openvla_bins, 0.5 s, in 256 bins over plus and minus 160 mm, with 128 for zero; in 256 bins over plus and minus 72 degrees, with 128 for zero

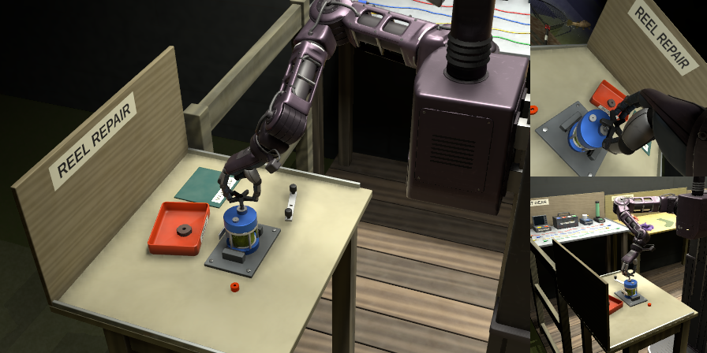R -47 38 1537, 6 80 59, -96 -11 24, 40, tips 13 12 105, 20 64 105, 5 65 105, -9 36 47, -18 35 43. Base. Camera 1075, -6 -80 -59

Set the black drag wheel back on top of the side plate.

128 133 131 128 128 128 79 128 128 128 128 128 128 128 128 128 128 128 128 128 128 128 128 128 128
